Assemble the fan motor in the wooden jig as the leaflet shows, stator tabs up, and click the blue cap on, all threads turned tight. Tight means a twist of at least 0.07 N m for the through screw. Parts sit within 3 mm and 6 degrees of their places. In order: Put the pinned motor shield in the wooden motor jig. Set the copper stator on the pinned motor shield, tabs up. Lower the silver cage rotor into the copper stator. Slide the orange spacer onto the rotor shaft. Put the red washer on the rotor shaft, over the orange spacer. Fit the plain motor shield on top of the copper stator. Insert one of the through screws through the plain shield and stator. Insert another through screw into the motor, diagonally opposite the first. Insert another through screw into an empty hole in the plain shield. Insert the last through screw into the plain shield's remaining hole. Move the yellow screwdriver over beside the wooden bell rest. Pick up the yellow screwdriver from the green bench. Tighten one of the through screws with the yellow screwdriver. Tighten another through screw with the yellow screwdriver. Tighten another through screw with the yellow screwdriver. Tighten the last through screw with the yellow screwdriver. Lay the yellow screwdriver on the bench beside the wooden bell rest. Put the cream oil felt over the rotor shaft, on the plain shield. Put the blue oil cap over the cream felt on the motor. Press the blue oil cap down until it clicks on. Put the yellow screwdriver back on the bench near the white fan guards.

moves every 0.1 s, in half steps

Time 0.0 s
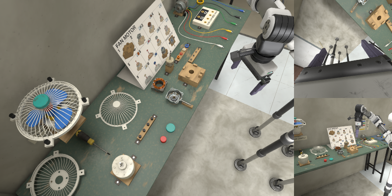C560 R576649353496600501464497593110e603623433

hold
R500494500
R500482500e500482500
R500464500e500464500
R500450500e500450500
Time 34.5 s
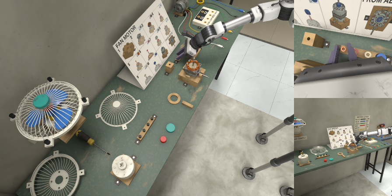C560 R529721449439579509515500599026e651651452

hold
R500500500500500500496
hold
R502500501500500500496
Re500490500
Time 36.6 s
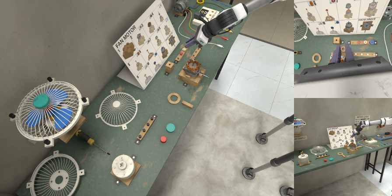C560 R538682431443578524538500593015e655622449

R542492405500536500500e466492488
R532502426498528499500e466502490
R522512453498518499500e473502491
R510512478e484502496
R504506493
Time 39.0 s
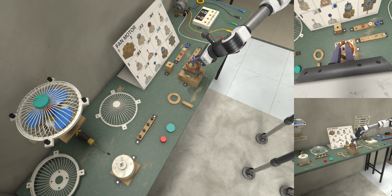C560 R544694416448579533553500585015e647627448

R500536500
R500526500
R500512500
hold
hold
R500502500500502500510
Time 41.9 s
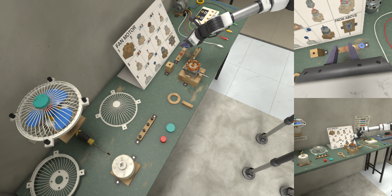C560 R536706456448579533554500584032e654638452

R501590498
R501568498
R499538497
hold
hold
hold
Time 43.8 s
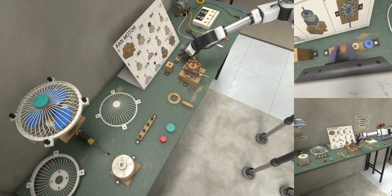C560 R534724458448579533554500584027e650651452

R500500500500500500495
hold
R500500500500500500495
hold
R500500500500500500495
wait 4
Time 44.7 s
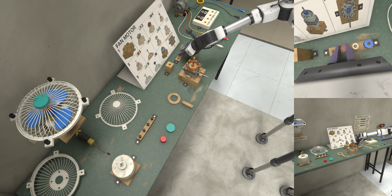C560 R535724458448579533554500584018e650651452

R502474497
R502448492
R503416483e504442500
R506402473
R508392465
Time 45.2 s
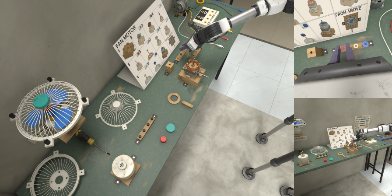C560 R535706453448579533554500584018e652641452

R511396460
R514404446
R517418429
R521442411
R522462400e489458487
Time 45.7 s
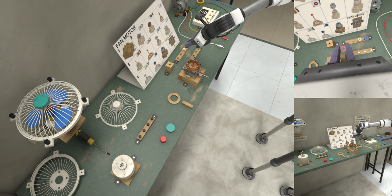C560 R540686436448579533554500584018e654628450

R525478395
R524486396
R519500421
R511512451
R505514480
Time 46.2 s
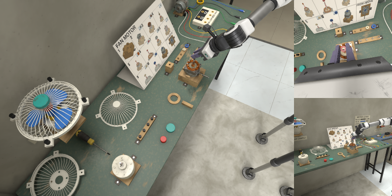C560 R544685417448579533554500584018e649623447

hold
hold
hold
R500502500
R500504500
R501508498
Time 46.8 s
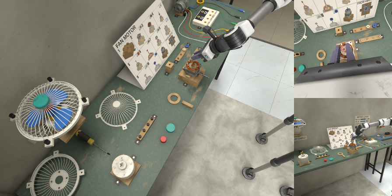C560 R544686417448579533554500584018e648623447

R500510500
hold
hold
R500500500
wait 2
R500516500
R500534500
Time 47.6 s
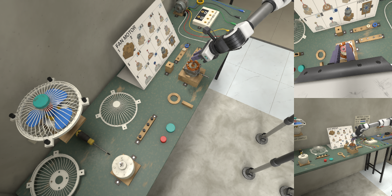C560 R544688417448579533554500584018e648625448

R501548498
R501548498
R501540498
R500530500
R500518500
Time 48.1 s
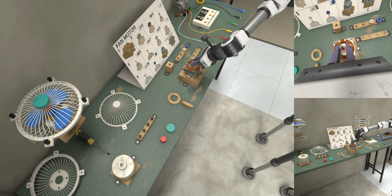C560 R544698416448579534554500584018e646631448

hold
hold
R500502500499500497510
R500502500499500497507
hold
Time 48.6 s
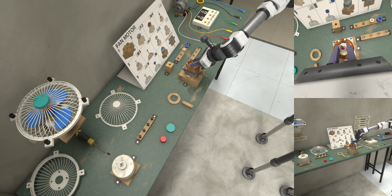C560 R544699416449579533554500584027e645631448

hold
hold
hold
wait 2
R504484498
R507470495
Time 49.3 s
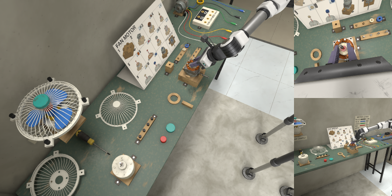C560 R545698416449579533554500584025e646631448

R514452492
R517448491500500500540e516460495
R514450492500500500540e515466497
R507460495500500500540e511474497
R504480498500500500540
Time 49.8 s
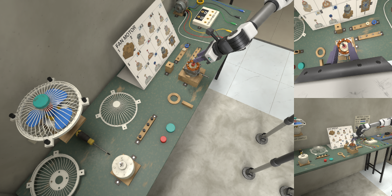C560 R548686414449579533554500584038e649623448

R500492500500500500540
R500500500500500500540
R499500502500500500531
hold
hold
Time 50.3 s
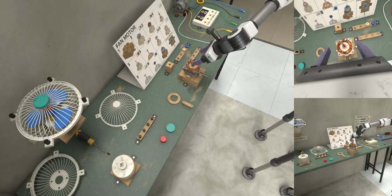C560 R547686414448579533554500584090e649623448

hold
hold
B504499500
B516498500
B533496500
B547495500
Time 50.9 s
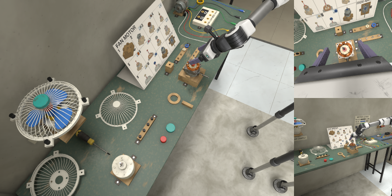C560 R544685418448579533554500584090e645623451

R496506502 B553494500
B550494500
B539495500
B521497500
hold
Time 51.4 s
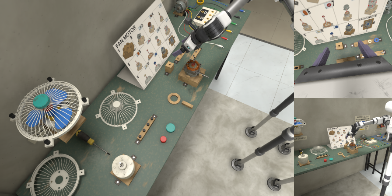C560 R526687432449579533554500584090e628623465

hold
hold
hold
hold
hold
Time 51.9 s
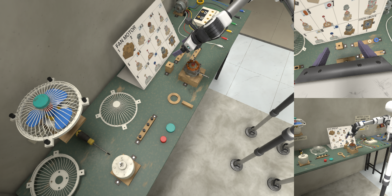C560 R527686431449579533554500584090e629623465

R500476500
R499450502
R500420509e517480498
R499406522e522496506
R495416550500498500500e532502509
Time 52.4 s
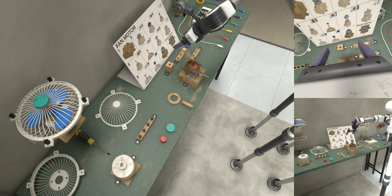C560 R527672433448579533554500584090e632620465

R492438578500496500500e542500510
R492466599e546506512
R493484606500496500500e539516513
R493498611500496500500e532526513
R493500611500496500500
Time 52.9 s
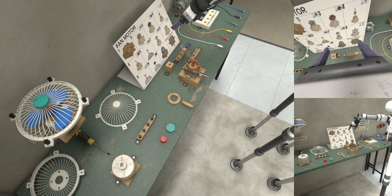C560 R525664456448579531551500586090e641622467

R491500610500496500500
R491500610501496498500
R491500610500494500500
R493500611
R493500611500496500500
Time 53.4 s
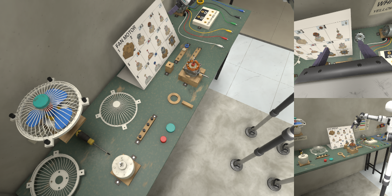C560 R523664484447580528547501588090e644629469

R493502611503496499500
R492506608502496501500
R491516605500496500500
R493542590500496500500
R495570570
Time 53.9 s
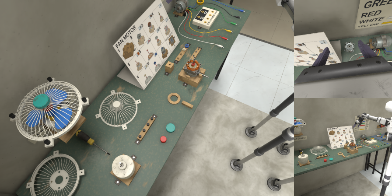C560 R521667510446580526544501590090e638635470

R497594542
R499604518
R499610502
R500610500500500500500
R501612498
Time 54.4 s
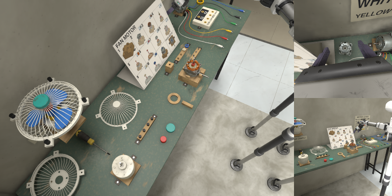C560 R521693516446580526544500590090e638648471

R501606498
R499588497
R500566500
R500536500
hold
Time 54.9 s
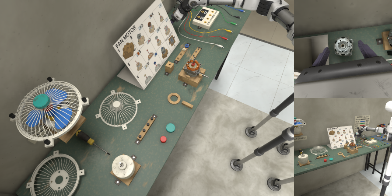C560 R521713516446580526544500590090e637658470

hold
hold
hold
R488512505
R476526510
R474538509
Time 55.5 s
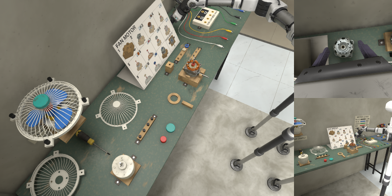C560 R519715517446580526544500590090e634660469

R483538506
R494536503
R497530501
R500520500
hold
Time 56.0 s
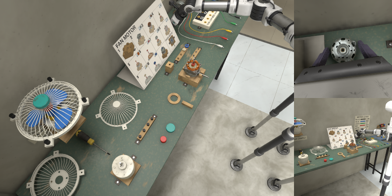C560 R516723517446580526544500590090e631664468

hold
R500500500500498500460
R500500500500498500460
R500500500500500500460
R500500500500500500460
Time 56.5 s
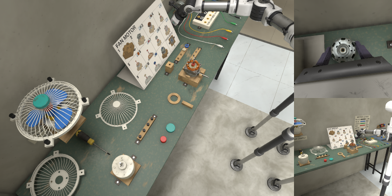C560 R516723517446580526543500590075e631664468

R502500501500500500460
R500500500500500500490
R500500500500500500490
R500500500500500500490
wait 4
R500474500
R500444500
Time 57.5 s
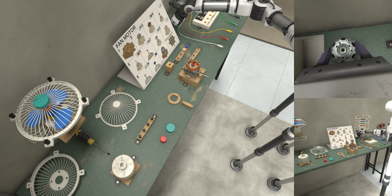C560 R516722517446580526543500590075e631663468

R500410500
R500394500
R500384500
R500382500
R500384500
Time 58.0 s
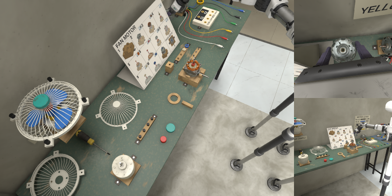C560 R516696517446580526543500590075e633650470

R501384498
R507388488
R516394472
R533420445500498500500
R547448421500496500500
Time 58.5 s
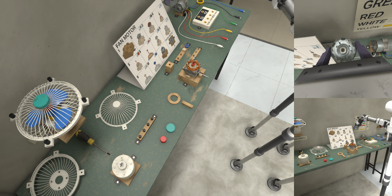C560 R519670512446580526543500590075e637636470

R556478405500494500500
R557492399498492499500
R559502396498492499500
R559502396498494499500
R559502396500494500500
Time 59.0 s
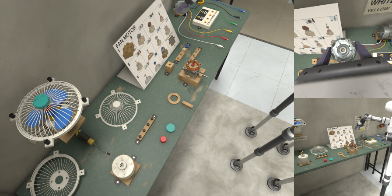C560 R534667487444580523538500593075e656632471

R558502397498494499500
R558502397498494499500e553500496
R558504397498494499500e551500495
R557510399500492500500e543498492
R555524402
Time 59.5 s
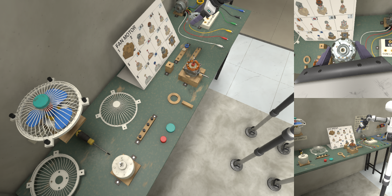C560 R548668462443580521533499594075e670630469

R543554421497494501500
R531580442
R515584469
R505568487
R502538497
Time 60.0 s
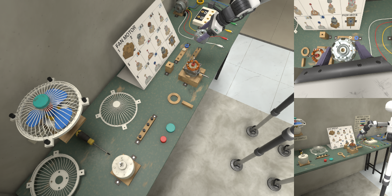C560 R555684449443580518531500595075e674637470

R501514498
hold
hold
B496503500
B486510500
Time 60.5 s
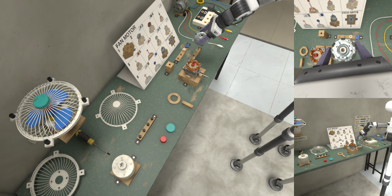C560 R556686449443580518531500595075e674638469

B473519500
B465525500
R502496497 B466525500
B475518500
hold
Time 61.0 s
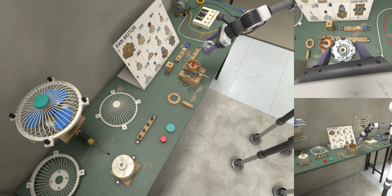C560 R562686431443580519531500595075e681638453

hold
hold
hold
hold
hold
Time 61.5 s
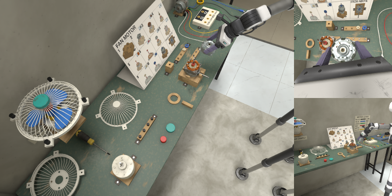C560 R562686432443580518531500595075e681638453

hold
hold
hold
R489478491500498500500
R475458479
R452448459500494500500
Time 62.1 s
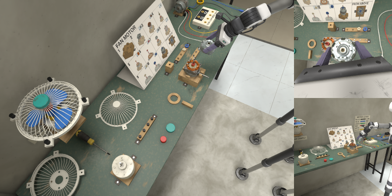C560 R560682431443580518530500595075e678636453

R433460444500492500500
R423492438500490500500
R424524439500490500500
R450548458
R478552478
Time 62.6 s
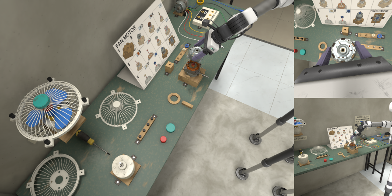C560 R543682417442580514523500597075e656634454

R498536495
R501514498500498500500
hold
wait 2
R500500500
R501502498
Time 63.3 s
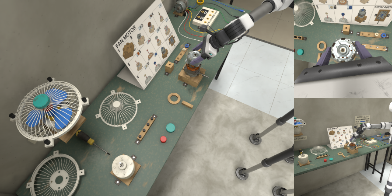C560 R543687416442580513522500597075e655637454

R499508497
R500510500
R500508500
hold
hold
